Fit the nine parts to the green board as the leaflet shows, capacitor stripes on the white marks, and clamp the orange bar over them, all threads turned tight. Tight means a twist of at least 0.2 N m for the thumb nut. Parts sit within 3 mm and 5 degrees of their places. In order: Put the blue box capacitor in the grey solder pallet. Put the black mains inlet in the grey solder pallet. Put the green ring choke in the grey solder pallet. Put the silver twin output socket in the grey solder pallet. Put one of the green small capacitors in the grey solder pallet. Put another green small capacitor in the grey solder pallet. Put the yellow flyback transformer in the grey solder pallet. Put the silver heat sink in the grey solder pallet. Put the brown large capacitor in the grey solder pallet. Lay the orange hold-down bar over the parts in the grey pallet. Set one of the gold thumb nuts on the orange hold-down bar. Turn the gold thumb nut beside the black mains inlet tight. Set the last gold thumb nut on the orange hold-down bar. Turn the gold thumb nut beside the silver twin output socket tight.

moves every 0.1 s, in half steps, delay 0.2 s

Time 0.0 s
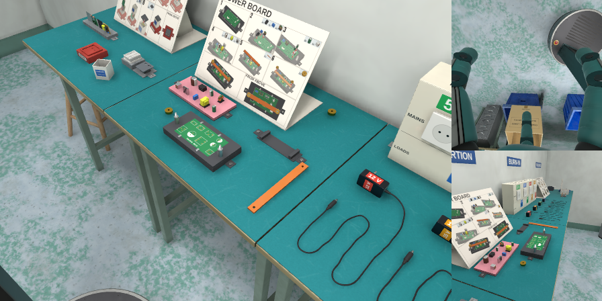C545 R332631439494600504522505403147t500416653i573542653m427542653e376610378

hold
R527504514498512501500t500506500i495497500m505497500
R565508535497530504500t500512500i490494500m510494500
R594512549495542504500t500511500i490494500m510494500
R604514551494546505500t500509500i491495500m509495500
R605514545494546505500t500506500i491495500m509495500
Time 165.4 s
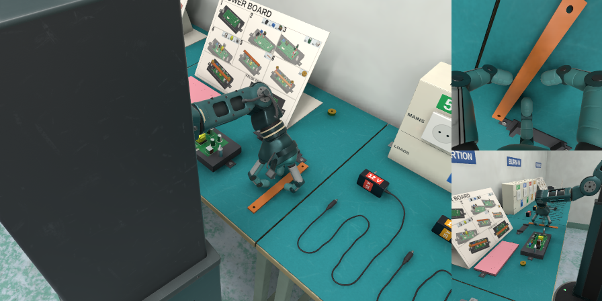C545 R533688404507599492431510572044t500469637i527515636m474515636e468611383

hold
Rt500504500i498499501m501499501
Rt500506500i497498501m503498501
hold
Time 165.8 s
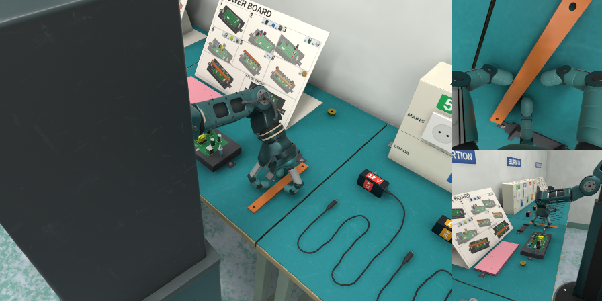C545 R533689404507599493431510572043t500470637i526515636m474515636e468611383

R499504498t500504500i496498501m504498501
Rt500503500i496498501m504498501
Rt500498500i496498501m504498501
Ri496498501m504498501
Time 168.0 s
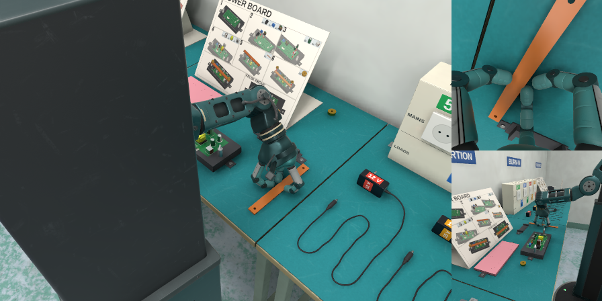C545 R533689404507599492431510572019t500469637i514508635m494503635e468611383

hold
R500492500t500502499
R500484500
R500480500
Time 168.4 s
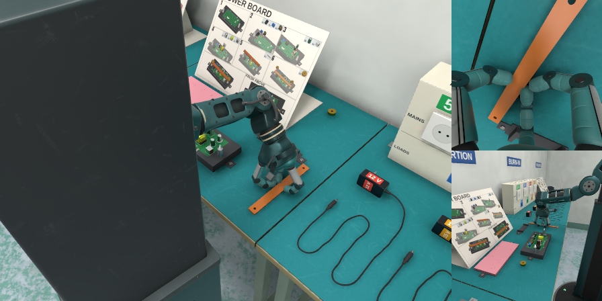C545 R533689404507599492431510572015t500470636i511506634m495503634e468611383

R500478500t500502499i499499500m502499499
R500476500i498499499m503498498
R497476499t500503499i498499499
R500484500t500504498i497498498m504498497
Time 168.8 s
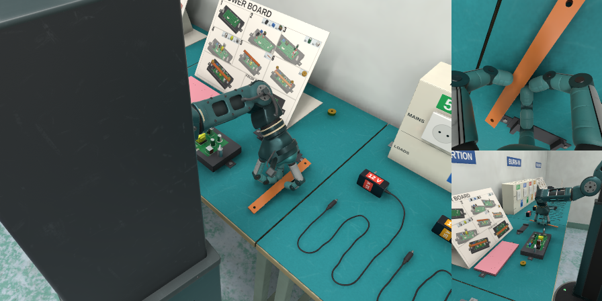C545 R533684404507599492431510572014t500470637i511506634m496502634e467612382

R500494500t500504497m504497497
Rt500505497i496498498m505497496
Ri496498498
R500490500t500505497
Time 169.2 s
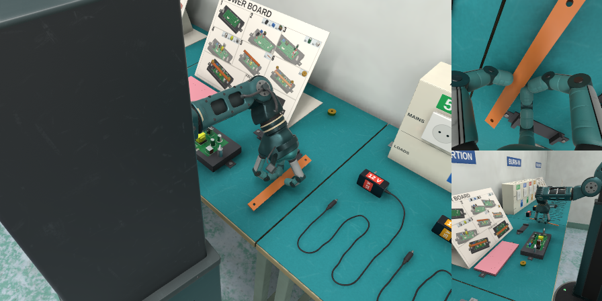C545 R533682404507599492431510572013t500470636i509505633m497502634e466612381

R500446500
R498404501501498497500
R486408507505482487500
R471440514508466474500
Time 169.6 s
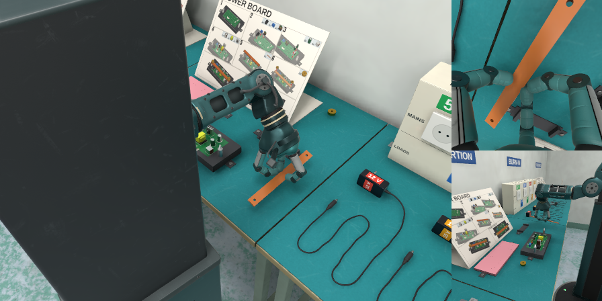C545 R533672405508599493431511572012t500470636i509505633m497502634e464613380

R452470525507456472500
R437484536502450477500
R427494543499446483500
R424500549496444486500
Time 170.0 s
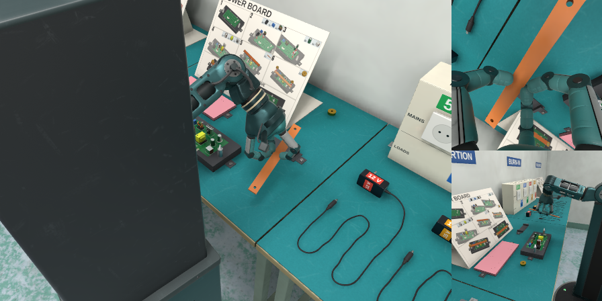C545 R524663410526597502416521550012t500470636i509505633m497502634e449619371

R419502554493444490500
R417502554492444493500
R415500554491444495500
R413502554490444498500
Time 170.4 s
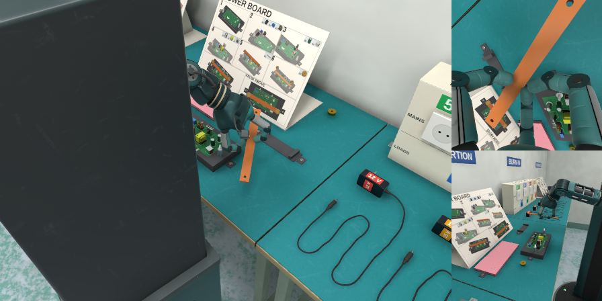C545 R508663421532594509405531512012t500470636i509505633m497502634e439621362

R416502555489444496500
R419502554491444495500
R422504550491444495500
R427510548488444494500
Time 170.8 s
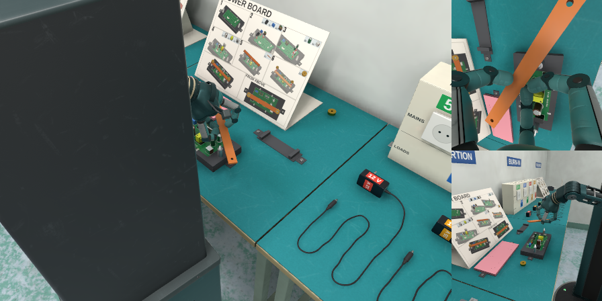C545 R490663432531594514410533471012t500470636i509505633m497502634e436621357

R439534540488446493500
R454554528489452492500
R474544515496470495500
hold
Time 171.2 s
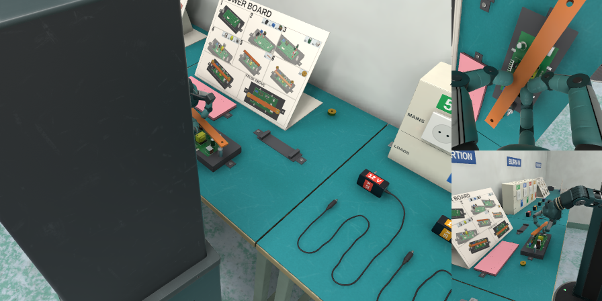C545 R477669441530594517430534437012t500470636i509505633m497502634e435621355

hold
hold
R500500500500500500500
hold
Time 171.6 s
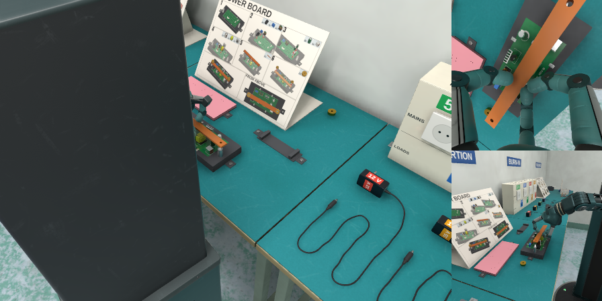C545 R476671442530594519434534433012t500470636i509505633m497502634e435621354

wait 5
R501504502499500498500
R501510502
R501512502
R500512500
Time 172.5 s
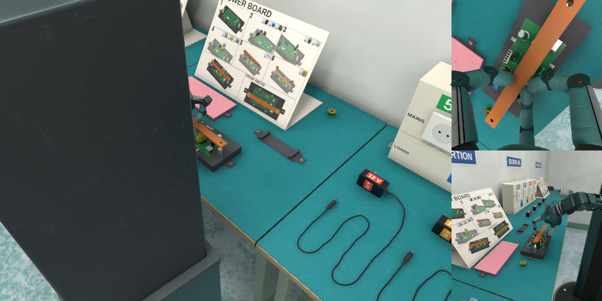C545 R476672442530594518434535433012t500470636i509505633m497502634e435621355

R500510500
R500508500
R500506500
hold
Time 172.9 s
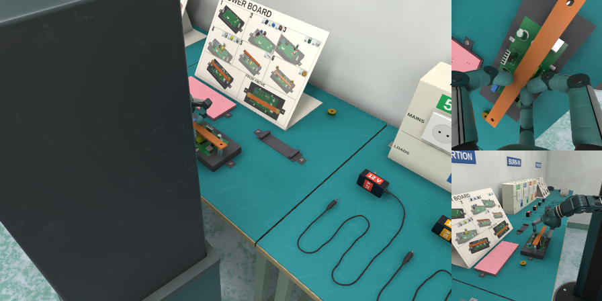C545 R476674442530593518434535433012t500470636i509505633m497502633e435621355

R500504500500500500500
hold
hold
R498496501
R496490502503500501500
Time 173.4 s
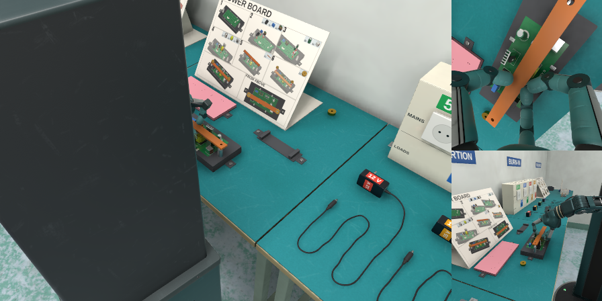C545 R476674442531593519434535434012t500470636i509505633m497502633e435621355

R496494502
R498504501
R500508500
R500508500
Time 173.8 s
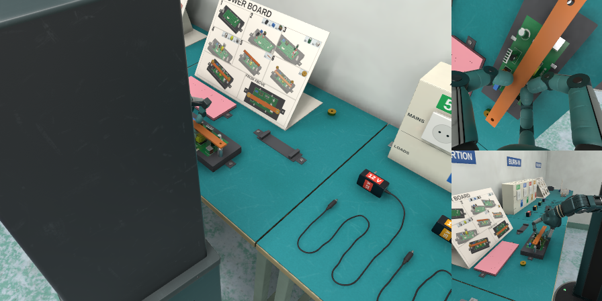C545 R476674442531593520434536434012t500470636i509505633m497502633e435621354

hold
hold
R500496500498498501500
R502490499499498503500
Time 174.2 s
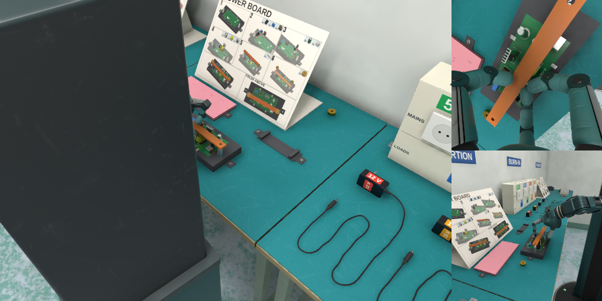C545 R476674442531593521434536434012t500470636i509505633m497502633e435621354

R502494499
R500504500
R499510498
R500508500
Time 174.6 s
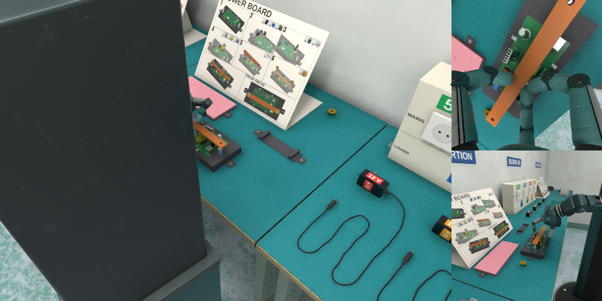C545 R476674442529593520434535433012t500470636i509505633m497502633e435621354

hold
hold
R497496504
R494490505
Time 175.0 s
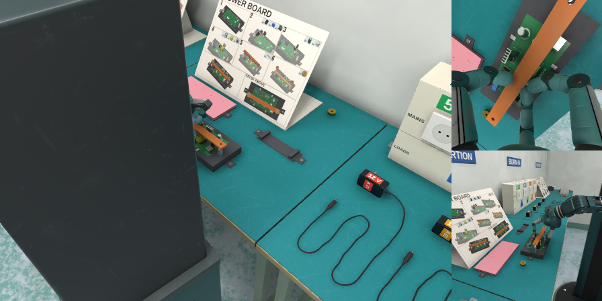C545 R476674442530593521434536434012t500470636i509505633m497502633e435621354

R496494506
R499504503
R500510500
R499508498
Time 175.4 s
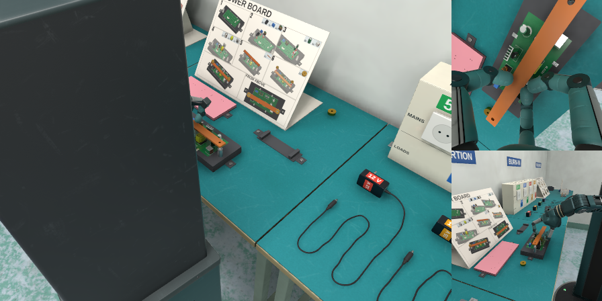C545 R475674443529593520434535433012t500470636i509505633m497502633e435621355

R499506498
hold
hold
R499502498
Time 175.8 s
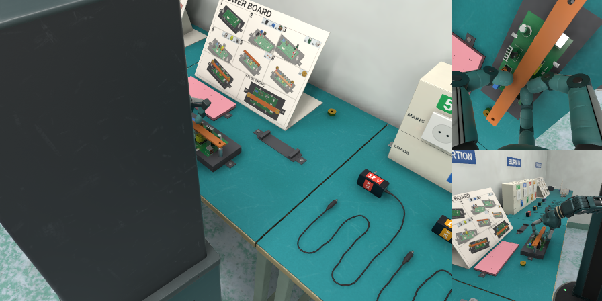C545 R475674443530593521434536434012t500470636i509505633m497502633e436621355

R499498498499502503500
R501498497501502502500
hold
R502500499502500499500
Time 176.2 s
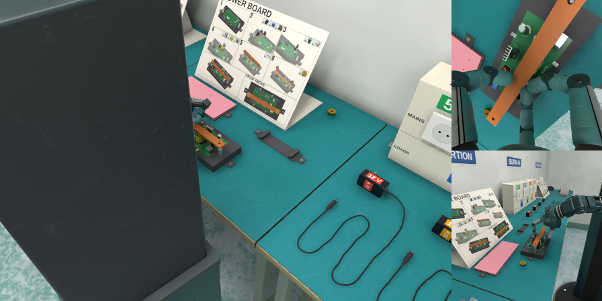C545 R475674443529593521433535434012t500470636i509505633m497502633e435621355

R500500500
hold
hold
hold
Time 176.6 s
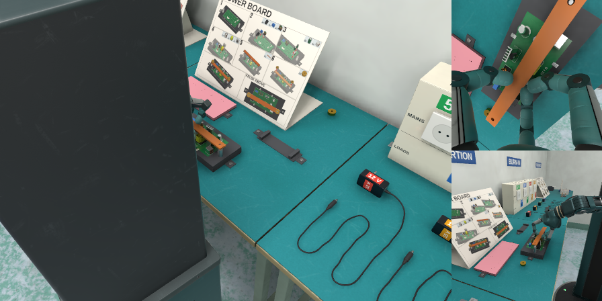C545 R475674443529593521434536434012t500470636i509505633m497502633e435621354

R499500498502500499500
hold
hold
R500500500
R500502500
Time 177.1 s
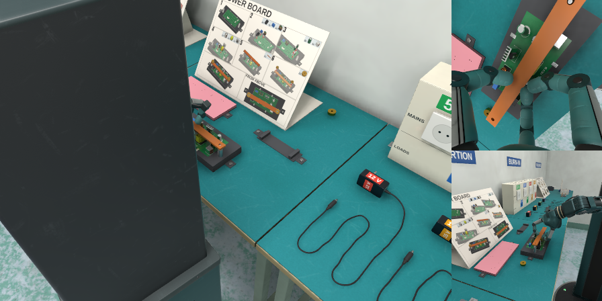C545 R475674443530593522434537435012t500470636i509505633m497502633e435621354

R500504500
R500506500
hold
R500502500
hold
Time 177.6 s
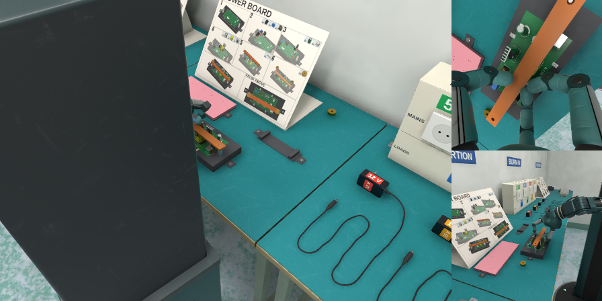C545 R475675443530593522434537435012t500470636i509505633m497502633e435621354

hold
R500500500
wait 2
R500506500
R500510500
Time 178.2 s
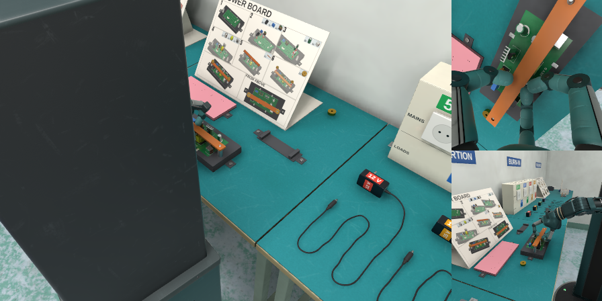C545 R475676443530593522434537435012t500470636i509505633m497502633e435621354

R500512500
R500510500
R500506500
hold
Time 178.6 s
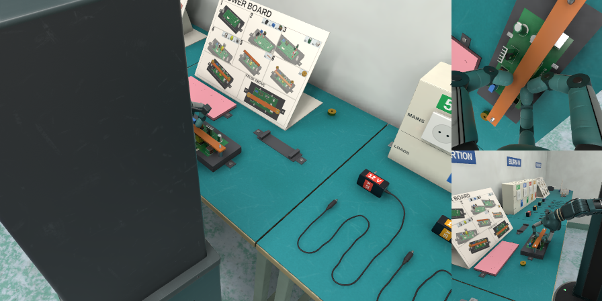C545 R475678443530593522434537435012t500470636i509505633m497502633e435621354

hold
Ri499499499m503498498
Rt500503498i506503501m493504501
Rt500501500i514508503m482511503
Rt500500501i516509503m478513503
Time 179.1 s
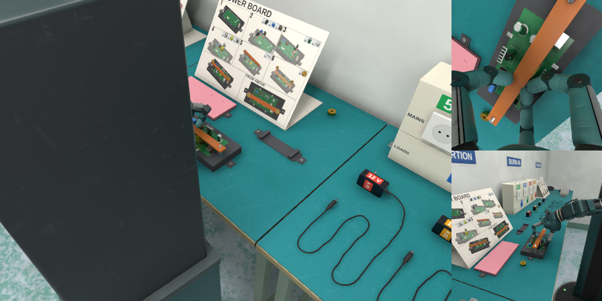C545 R475678443530593522434537435014t500470636i510506633m496502633e435621354

Rm483510502
R499502498t500499501i506503501
hold
Rt500500501
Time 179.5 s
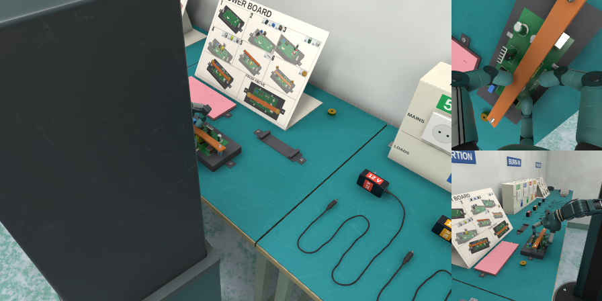C545 R475678443530593522434537435042t500470637i525514636m475515636e435621354

R503502501
R503500501t500501500
hold
R501500502
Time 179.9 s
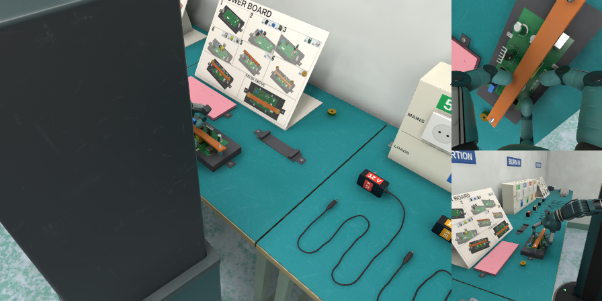C545 R475678443530593522434537435043t500470637i525515636m474515636e435621354

hold
R501500502
R503500501
R503498501
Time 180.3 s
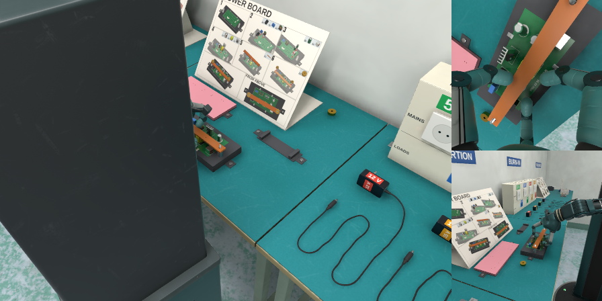C545 R476678443530593522434537435043t500470637i525515636m474515636e435621354

R501498502
R502498504
hold
hold
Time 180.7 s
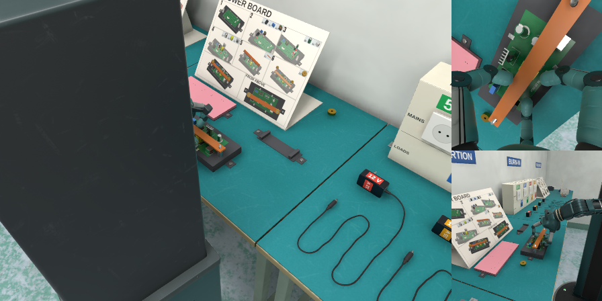C545 R476678443530593522434537435043t500470637i525515636m474515636e435621355

hold
R499484498
R499464498501498502500
R502436499508496516500
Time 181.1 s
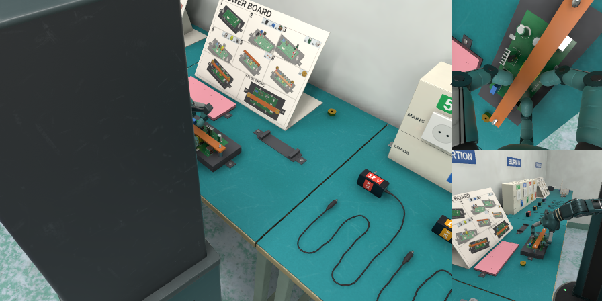C545 R476677443530593522434537435043t500470637i525515636m474515636e435621355

R504418498516494530500
R504436498516496524500
hold
hold
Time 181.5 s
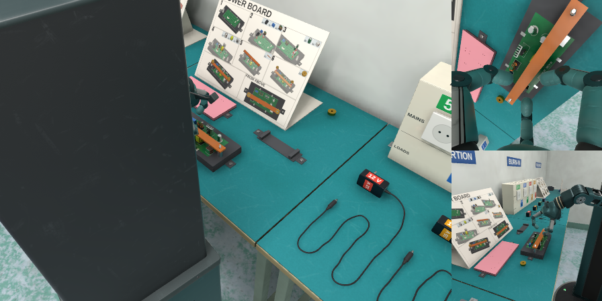C545 R476663443515594531431532435043t500470637i525515636m474515636e434621352

hold
R499500503
hold
R500498500
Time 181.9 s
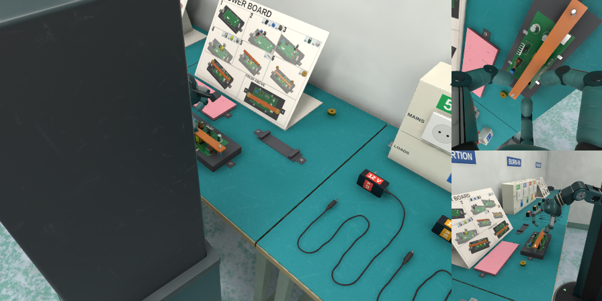C545 R476663444515594531431532436043t500470637i525515636m474515636e434621352

hold
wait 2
Rt500498502i502501503m499501503
Rt500487510i512507511m489506511
Rt500471516i529517517m472516517
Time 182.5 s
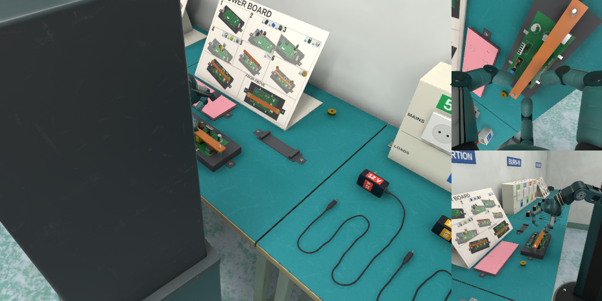C545 R476662444515594531431532436044t500470637i526515637m473515637e434621352

Rt500454513i538522513m462522513
Rt500465506i534519505m466519505
Rt500476499i521512499m479512499
Rt500490498
